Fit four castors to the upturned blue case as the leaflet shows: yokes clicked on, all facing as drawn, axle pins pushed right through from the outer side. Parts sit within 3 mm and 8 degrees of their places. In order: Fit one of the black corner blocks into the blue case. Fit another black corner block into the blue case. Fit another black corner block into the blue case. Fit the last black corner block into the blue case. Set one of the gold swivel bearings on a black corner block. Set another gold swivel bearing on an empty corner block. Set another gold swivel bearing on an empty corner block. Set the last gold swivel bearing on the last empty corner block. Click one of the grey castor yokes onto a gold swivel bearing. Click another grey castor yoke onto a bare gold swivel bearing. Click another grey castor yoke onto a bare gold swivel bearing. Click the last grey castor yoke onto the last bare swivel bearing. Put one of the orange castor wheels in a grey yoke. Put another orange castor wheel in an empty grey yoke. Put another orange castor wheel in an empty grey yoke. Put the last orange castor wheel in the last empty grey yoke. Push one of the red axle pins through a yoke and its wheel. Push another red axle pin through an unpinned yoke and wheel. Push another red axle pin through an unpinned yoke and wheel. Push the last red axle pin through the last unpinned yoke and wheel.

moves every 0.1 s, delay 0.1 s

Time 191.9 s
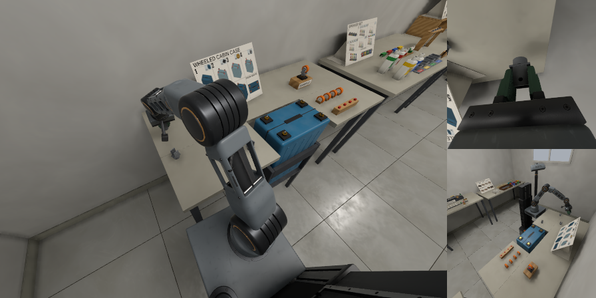C552 R436624387479588542410500456024e496548309 E473552

R553496510499512500500
R555499509500512499500
R556500509500513499500
R555500509500513500500
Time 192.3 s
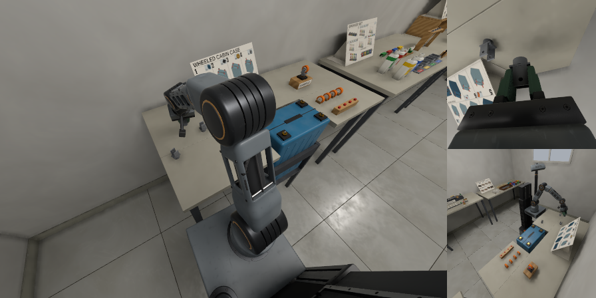C552 R459623391487588545404500472024e506543305 E473552

R555500509500512500500
R556500509500512499500
R556500509500513499500
R555500509500513499500
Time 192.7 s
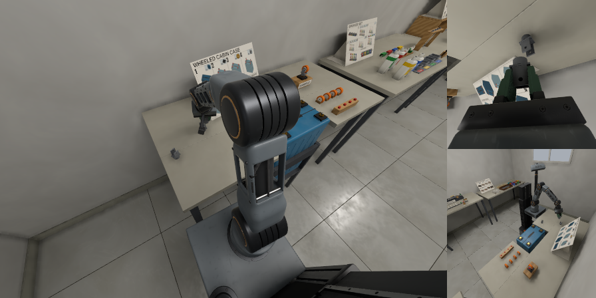C552 R484623395495589546400499491024e513541302 E473552

R555501509500512499500
R556501509500512500500
R556500509500513500500
R556500509500513499500
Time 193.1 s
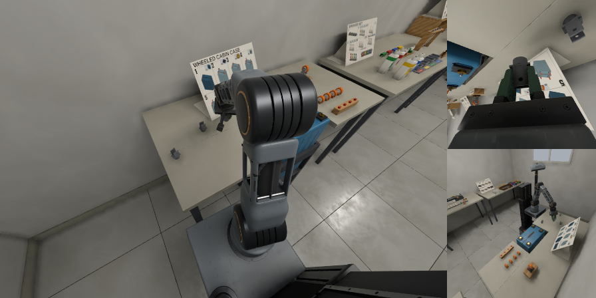C552 R511623399505589546401499512024e520540302 E473552

R556500509500512499500
R556500509501512499500
R556500508500513499500
R555501508500513499500
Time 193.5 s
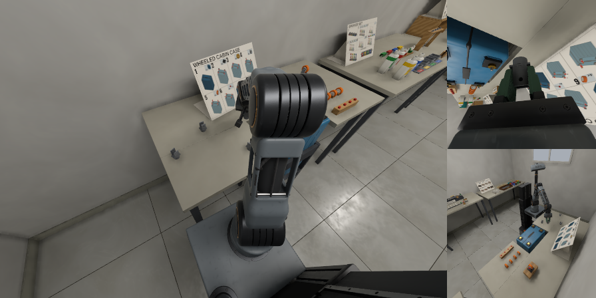C552 R533623402513588545404500528024e524540304 E473552

R555501509500513500500
R556500509500512500500
R556500509500512499500
R556501509500513499500
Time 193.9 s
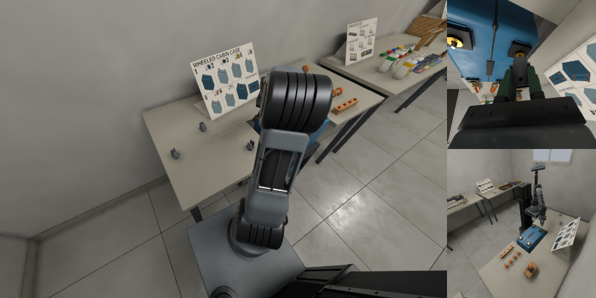C552 R557623405521589541411500546024e529543309 E473552

R556501509500513499500
R556500508500512499500
R555500508501512500500
R555501508501512500500
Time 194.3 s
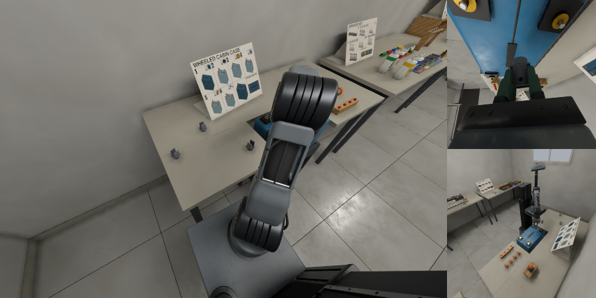C552 R581623408529589536421500562024e537547316 E473552

R556501509500513499500
R556501509500513499500
R555501508500512499500
R554501508500512499500
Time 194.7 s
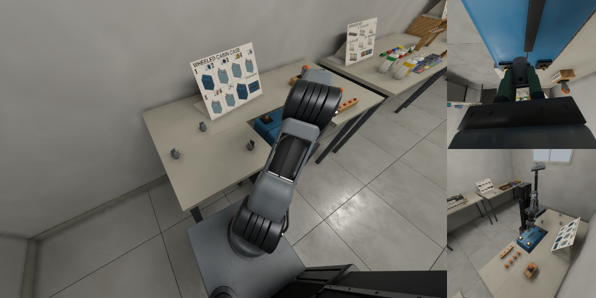C552 R606623412535589530435500576024e547555324 E473552

R550501508500511500500
R545501507500510500500
R532500505501507499500
R519500503501504499500
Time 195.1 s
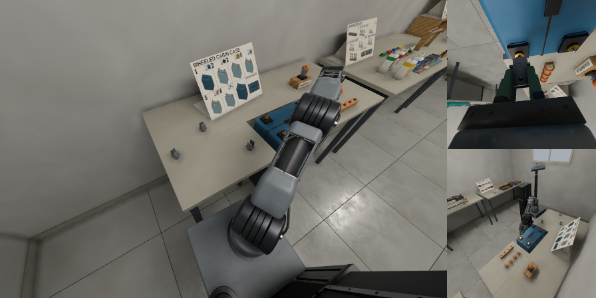C552 R626623414539589524448500585024e559569332 E473552

R509500501500502499500
hold
hold
hold
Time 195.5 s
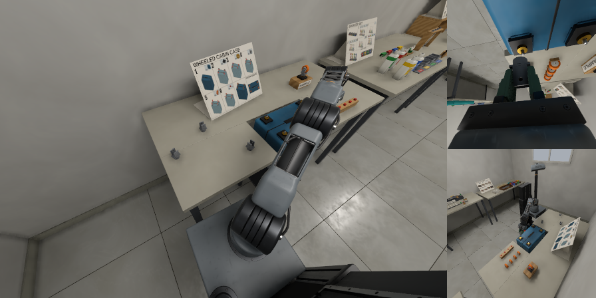C552 R630623415541588523450500587024e562574334 E473552

hold
R503503504
R507507508
R509513509
R508515507
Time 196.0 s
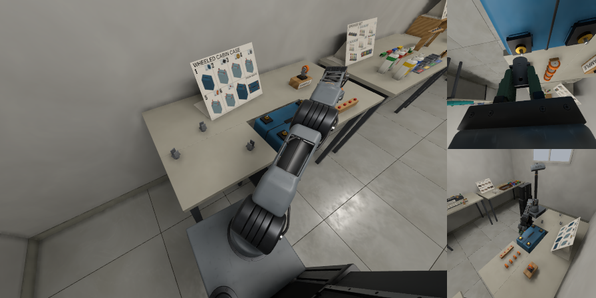C552 R631624416541588523450500586024e563578336 E473552

R504513504500499500500
R501510502
R500510500
R500513500
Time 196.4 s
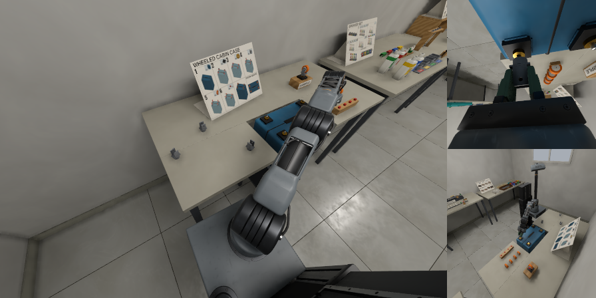C552 R634630419540588523449500586024e565583338 E473552

R500512500
R499511499
R500512500
hold
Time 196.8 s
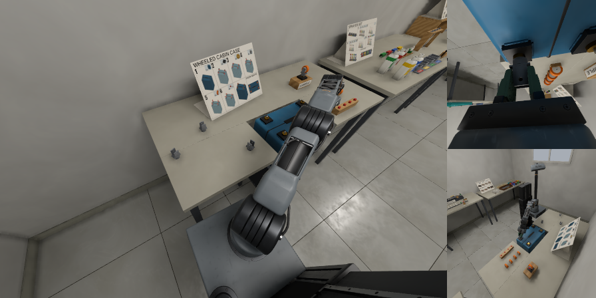C552 R634632419542588525449500586024e565583338 E473552

R499511500
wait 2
R499508500
R499504500
R499501500
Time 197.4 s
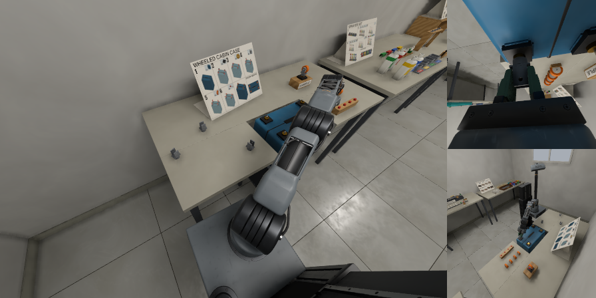C552 R634633419541588524449500586024e565583338 E473552

R499498500
hold
R499497500
hold
hold
R499499500
R499500500
hold
hold
R499501500500500501518
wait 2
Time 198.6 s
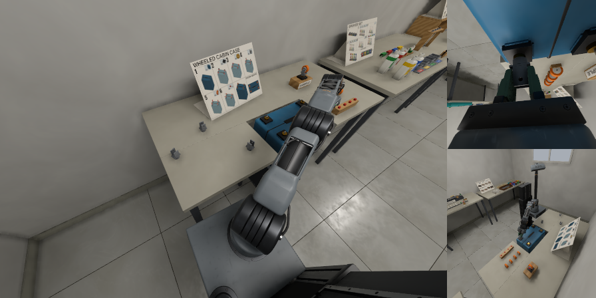C552 R634633419541588524449500586024e565583338 E473552

hold
R500500500
hold
hold
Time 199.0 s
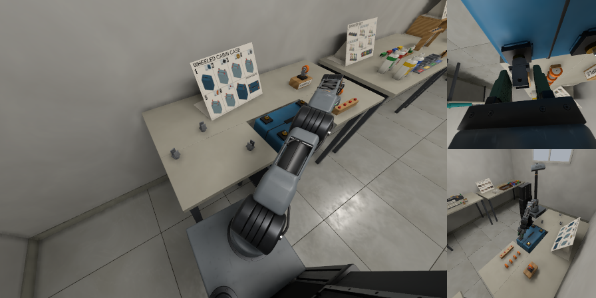C552 R634633419540588524449500586042e565584338 E473552

hold
R500494500
R500486500500500500508
R499479500
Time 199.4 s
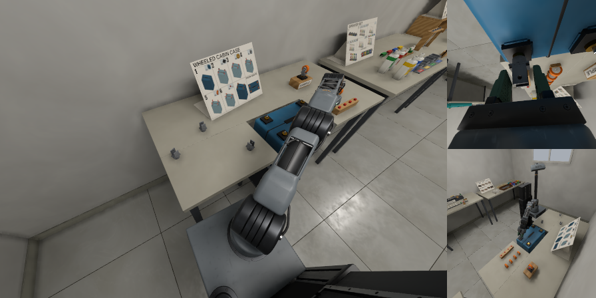C552 R634631419540589524449500586042e565584338 E473552

R496477500
R484481499499500501500
R470487497499500502500
R458493496498500503500
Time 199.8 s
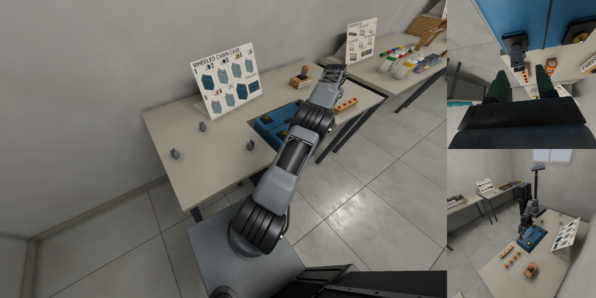C552 R629622418539589523449500586050e563580337 E473552

R451497494497501504500
R446499494497500504500
R445500494497500505500
R445500494497500505500
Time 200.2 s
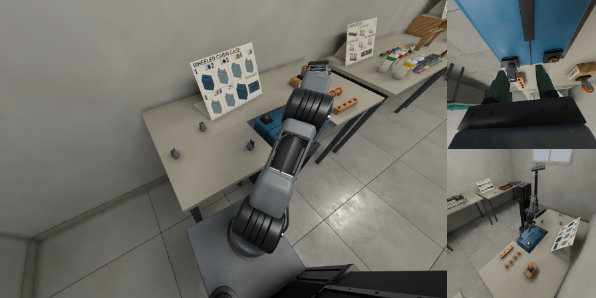C552 R607621416535592520449500586050e552565332 E473552

R446501495497500505500
R445500495498500505500
R445500494498500504500
R446500494497500504500
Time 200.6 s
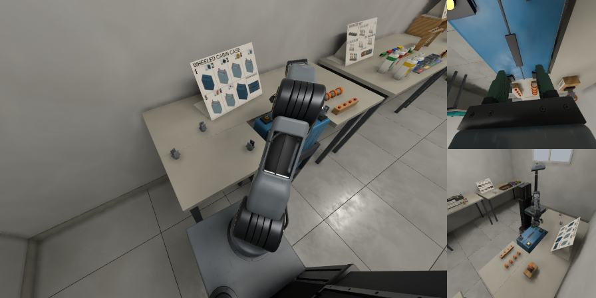C552 R583621414528594517449500586050e542557328 E473552

R446500495497500505500
R445501495497500505500
R445500494497500505500
R445500494497500505500
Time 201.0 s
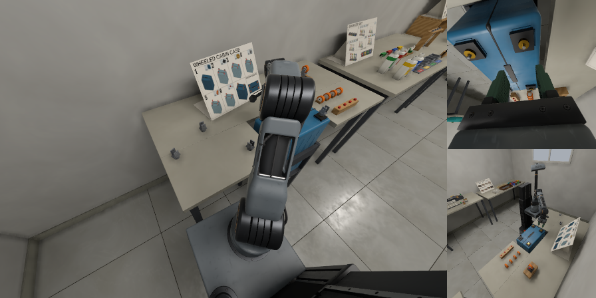C552 R559621411522597513449500586050e533552325 E473552

R446501495497500505500
R446500495497500504500
R446500494497500504500
R446500494498500505500
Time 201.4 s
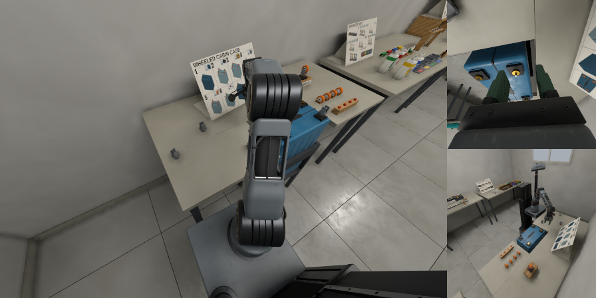C552 R535621409517598509449500586050e525550323 E473552

R446500495498500505500
R445500495497500505500
R445501494497500505500
R446502494497500505500
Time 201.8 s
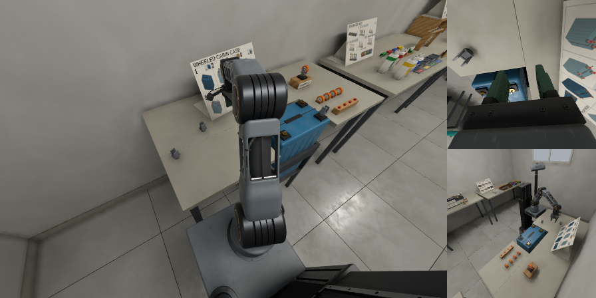C552 R507621406509599505449500586050e516550323 E473552

R447503494497500504500
R447506495498500504500
R449512495498500504500
R456519496498500504500
